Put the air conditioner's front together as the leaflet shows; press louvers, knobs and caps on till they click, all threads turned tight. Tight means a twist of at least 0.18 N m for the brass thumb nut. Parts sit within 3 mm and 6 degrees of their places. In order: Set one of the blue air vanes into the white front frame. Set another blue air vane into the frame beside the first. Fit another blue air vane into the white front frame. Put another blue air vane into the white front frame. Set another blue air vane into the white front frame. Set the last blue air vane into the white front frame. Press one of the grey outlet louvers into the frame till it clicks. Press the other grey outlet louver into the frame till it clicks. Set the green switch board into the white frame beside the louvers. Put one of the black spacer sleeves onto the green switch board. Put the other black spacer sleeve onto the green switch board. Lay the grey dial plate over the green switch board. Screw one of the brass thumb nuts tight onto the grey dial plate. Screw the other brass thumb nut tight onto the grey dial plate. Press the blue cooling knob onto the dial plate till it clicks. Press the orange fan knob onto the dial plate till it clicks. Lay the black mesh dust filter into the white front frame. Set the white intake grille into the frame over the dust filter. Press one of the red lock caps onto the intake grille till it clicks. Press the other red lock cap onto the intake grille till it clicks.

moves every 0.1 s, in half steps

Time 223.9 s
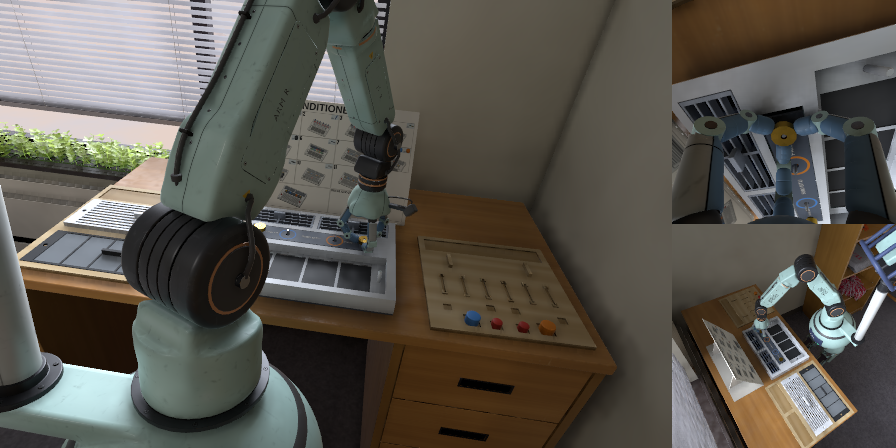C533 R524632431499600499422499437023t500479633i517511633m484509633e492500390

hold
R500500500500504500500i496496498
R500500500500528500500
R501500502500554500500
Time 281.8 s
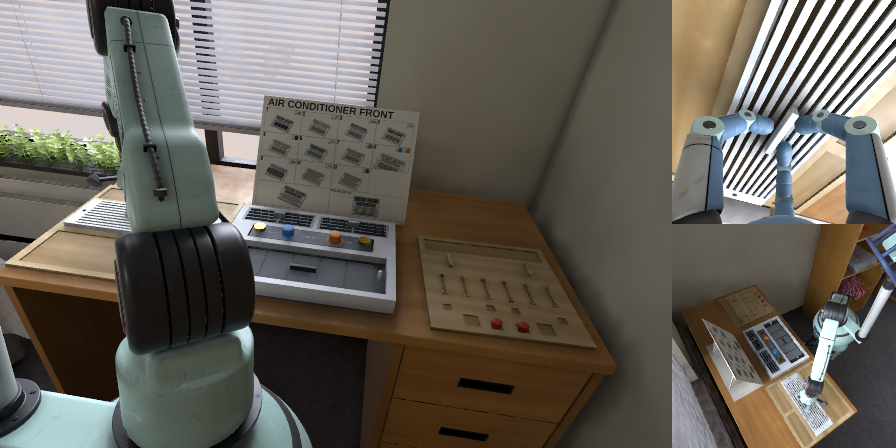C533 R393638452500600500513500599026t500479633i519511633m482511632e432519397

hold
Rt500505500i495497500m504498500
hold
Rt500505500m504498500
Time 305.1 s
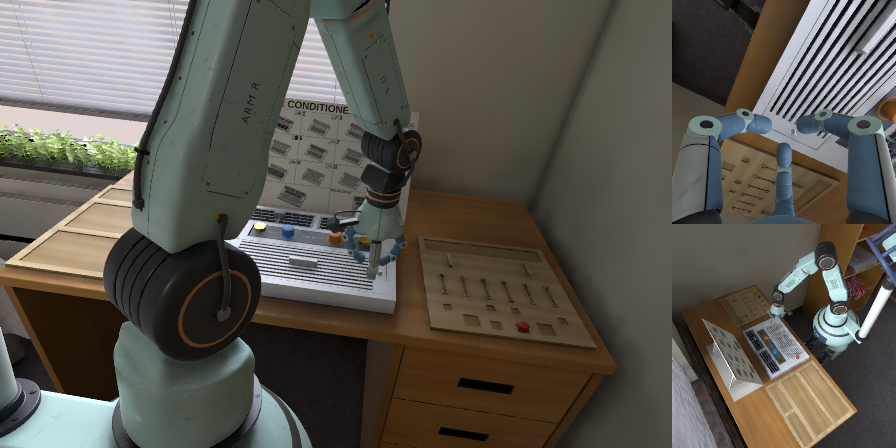C533 R528622398499600500512501599031t500477632i521512632m480512633e486489364

R621500471
R621500471499498498500
R624500472
R624500472
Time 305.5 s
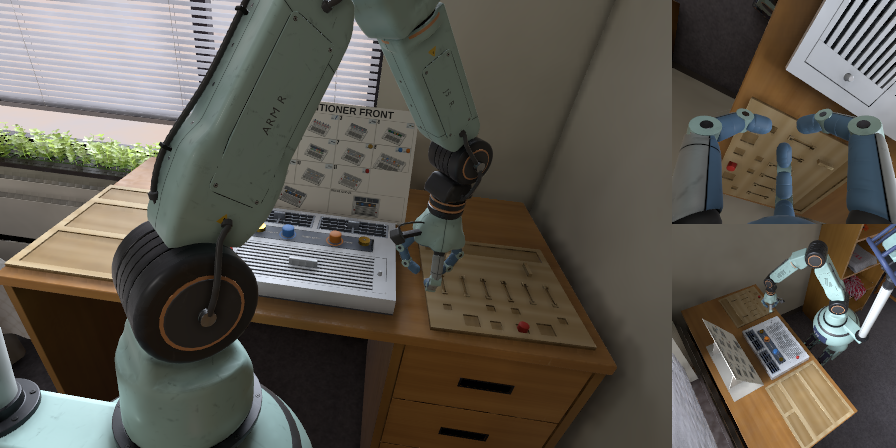C533 R554622392499600500511500599031t500477632i521512632m480512633e500494365

R621500471498500497500
R621500471
R622502473
R620504472
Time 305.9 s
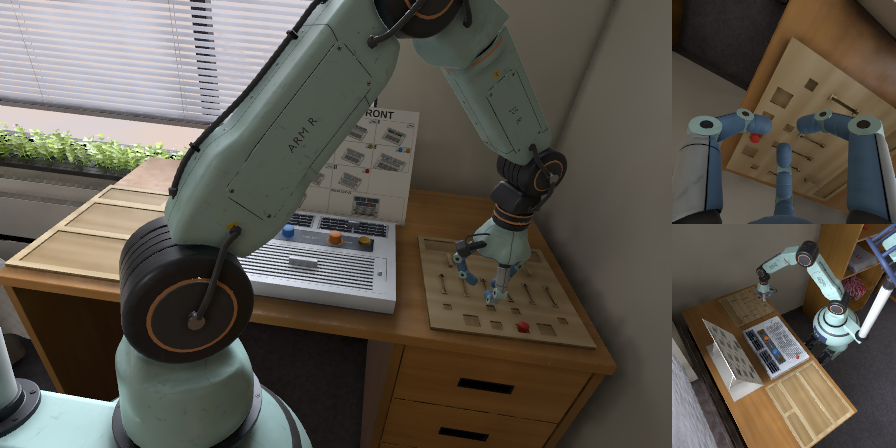C533 R581622385499600499511501599031t500477632i521512632m480512633e515502364

R609514474
R592528478499498498500
R564540486
R538546493
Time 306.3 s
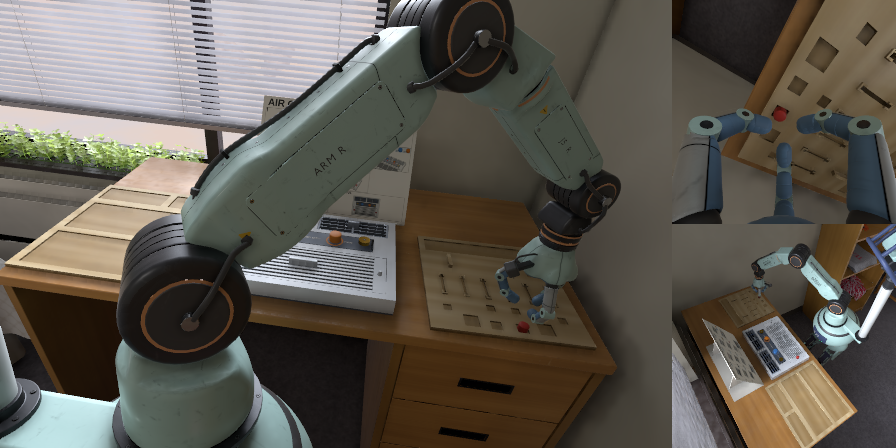C533 R598629381499600499510502600031t500477632i521512632m480512633e529514363

R518538496
R506524499
R500512500
R498504501
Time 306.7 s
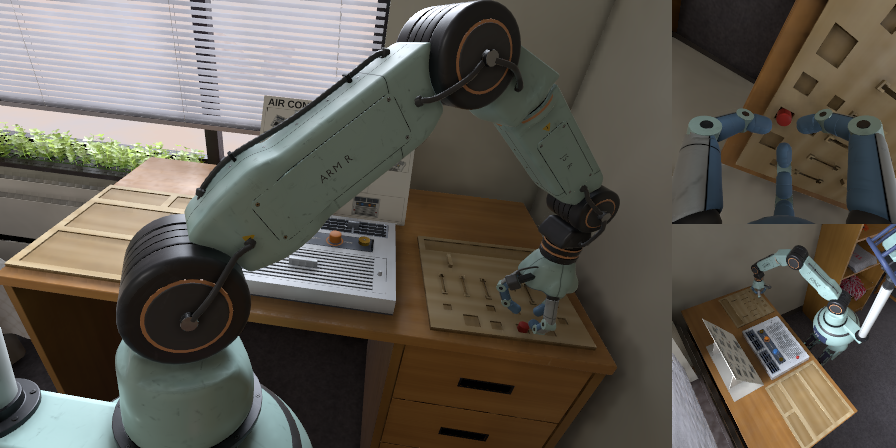C533 R600633381500600499510501600031t500477632i521512632m480512633e532518363

hold
hold
hold
R500508500502500499500
R500516500
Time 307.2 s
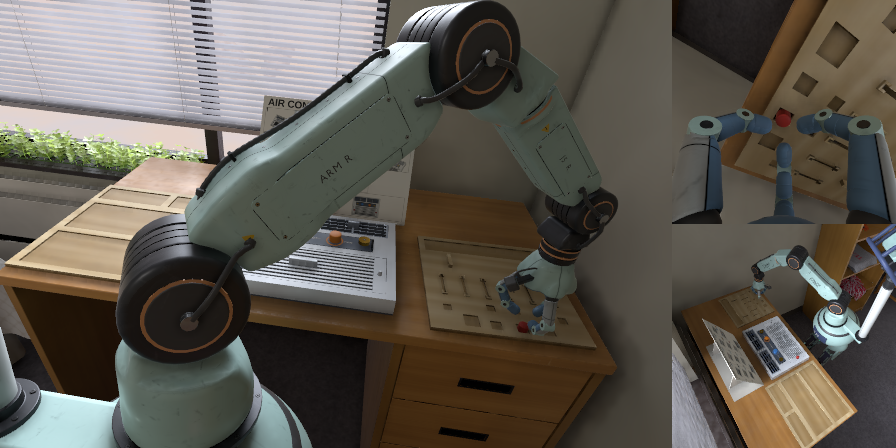C533 R600635381500600499510501600031t500477632i521512632m480512633e532518363

R499526498503500501500
R497532499
R497528499503500501500
R500516500
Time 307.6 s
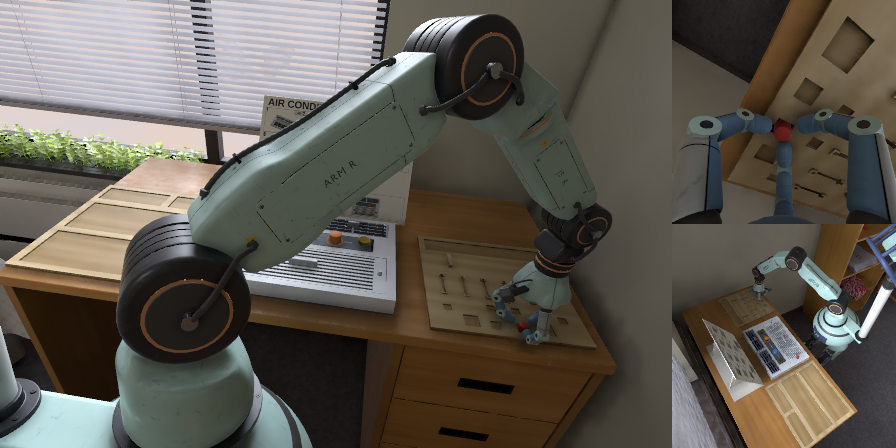C533 R599640381500600501510499600031t500477632i521512632m480512633e534521364

R500508500
hold
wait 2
Rt500505500i496498500m504498500
hold
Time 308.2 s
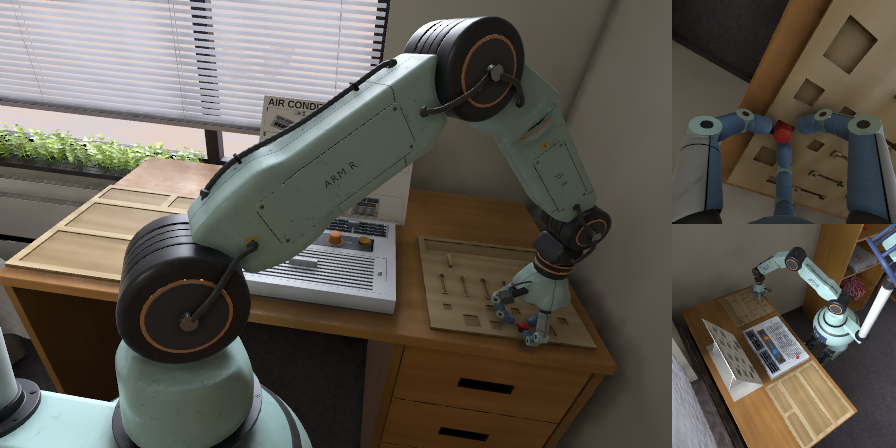C533 R599641381500600501510499600029t500478632i520512632m480511632e534521364

Rt500505500i496498500m504498500
R500502500t500503500i496498500m504497500
Rt500503500i496498500m504497500
Ri496498500m504498500
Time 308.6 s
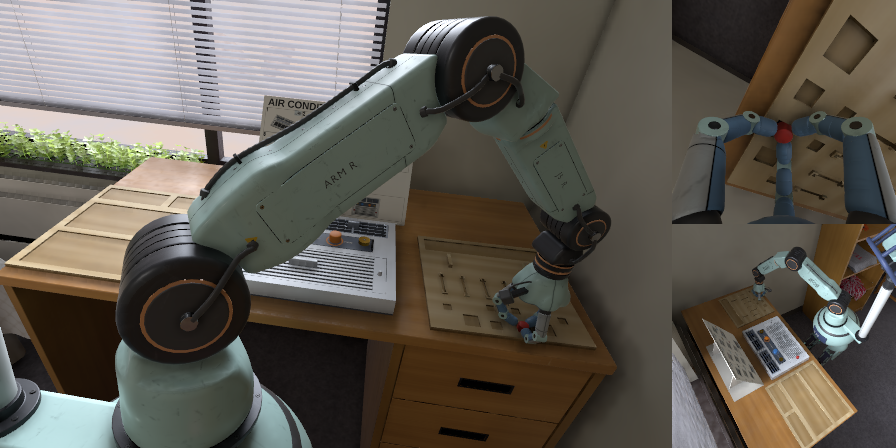C533 R599641381500600501510499600018t500483632i515509632m485509632e534522364

Rt500498500i496497500m499500500
Rt500499500i499499500m501499500
Rt500502499i497498498m504498498
Rt500504498m506497497
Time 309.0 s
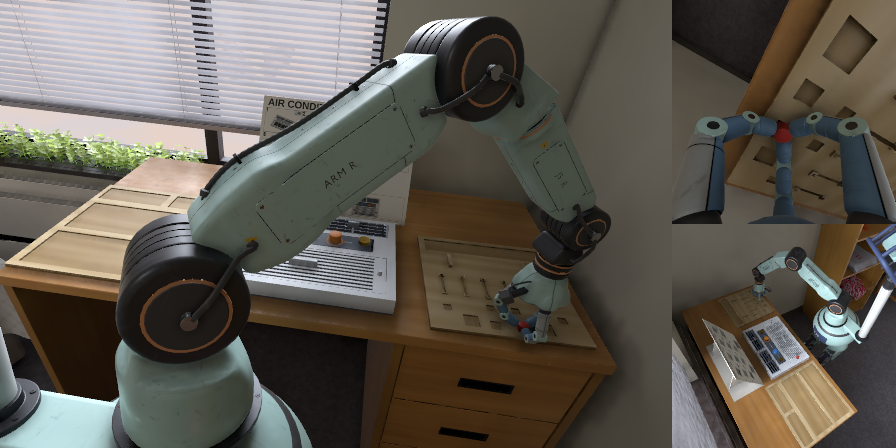C533 R599641381500600501510499600016t500483632i513507632m486508632e534521364

hold
Rt500502499m503498498
Ri498499499
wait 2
R500494500
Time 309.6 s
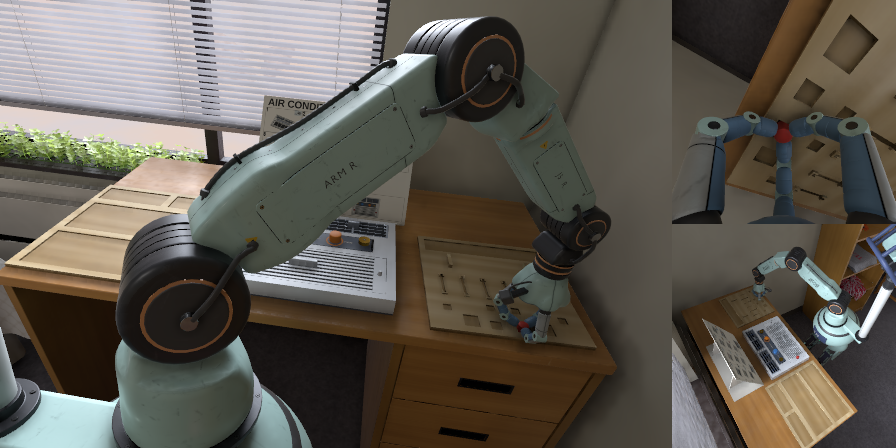C533 R599641381500600501510499600015t500483632i513507632m487508632e535522364

R500486500
R500472500
R496456500
R483434506
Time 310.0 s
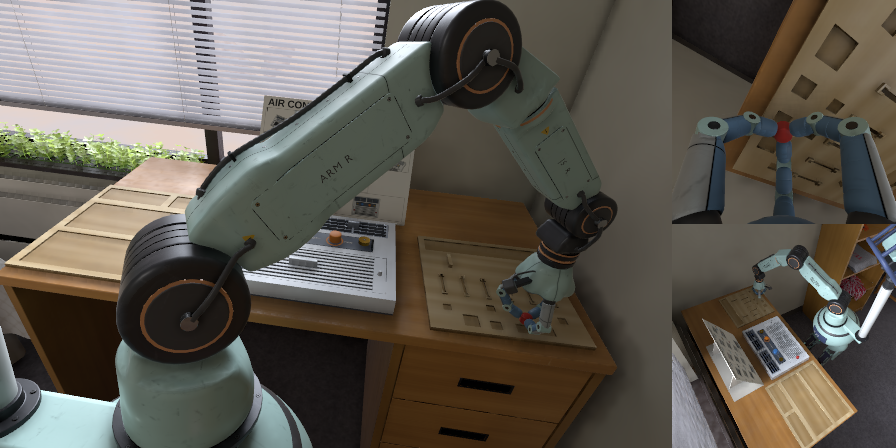C533 R598633381500600501510499600015t500483632i513507632m487508632e532518363

R464424513
R432440524
R405462533498502501500
R392484539i497499498m503497498
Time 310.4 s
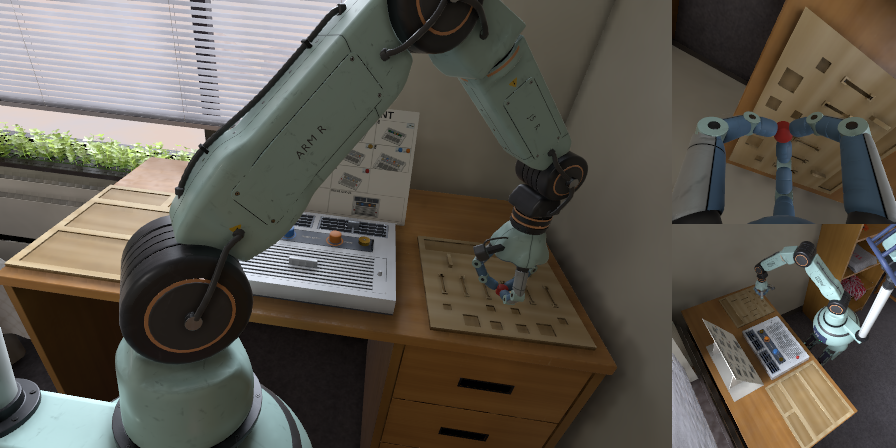C533 R582622387500600501511499599015t500483632i513507632m487508632e519505364

R391496540501502502500t500503499
R388502539501502502500
R386502541i497498498m504497498
R386500541499502503500
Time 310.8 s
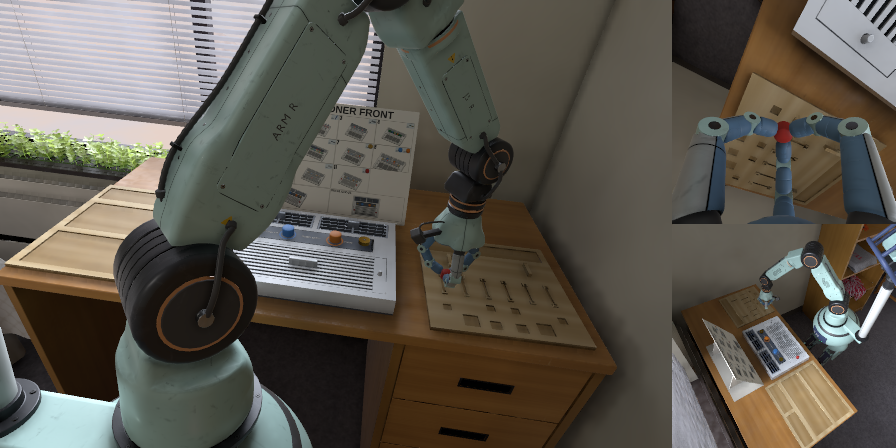C533 R557622396500600501512499599015t500484632i513508632m486507632e505497366

R391500540
R400504536
R410508533
R430516525498502501500
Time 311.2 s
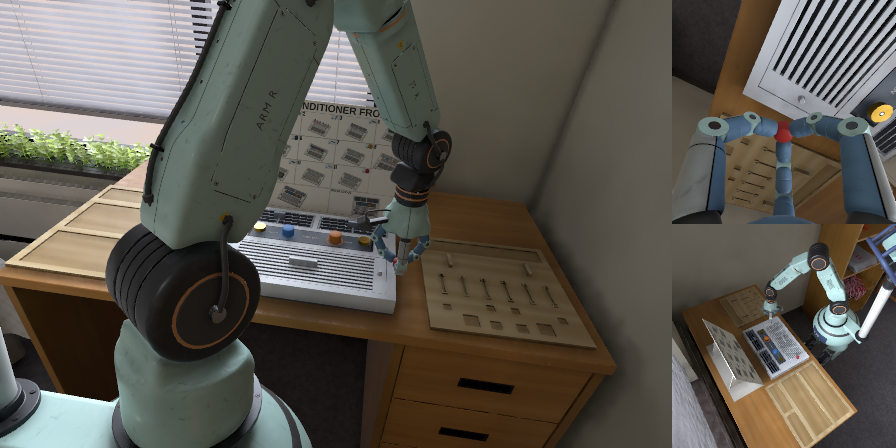C533 R538623402500600500513500599015t500483632i513507632m486507632e494493368

R451526516
R473526510501500502500
R490520504
R498510501
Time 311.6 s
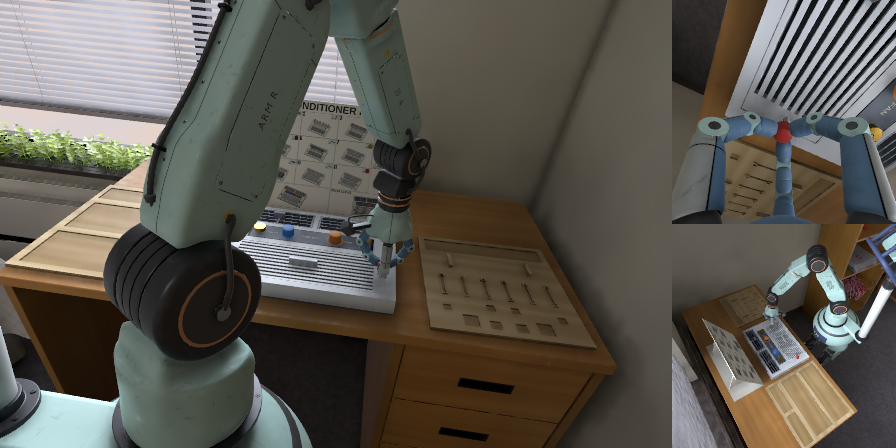C533 R531628405500600500513500599015t500483632i513507632m486507632e493494371

hold
hold
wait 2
R499502503
R499502506
